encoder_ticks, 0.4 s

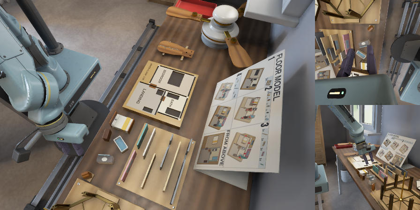R joints 36 12 6 129 -41 24 -106, 408 -246 189, 23 -34 -91, -96 -22 -16, 31. Torso joints 449. Base. Camera 694 -287 688, -18 47 -87, 93 36 0
2460,2180,2120,3518,1581,2320,838,31,449,0,0,2048

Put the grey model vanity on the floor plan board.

2514,2201,2167,3539,1573,2216,698,31,449,0,0,2048
